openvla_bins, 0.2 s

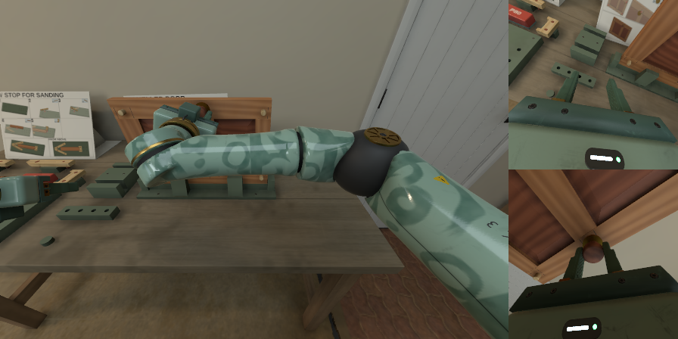R -135 -139 419, 0 -59 81, -94 -28 -21, 34. L -442 44 376, -17 3 99, 98 -12 17, 52. Base. Head 0 36. Camera 430, 0 -81 -59

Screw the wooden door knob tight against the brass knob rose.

128 128 128 128 76 200 56 128 128 128 128 128 128 120 128 128 128 128 128
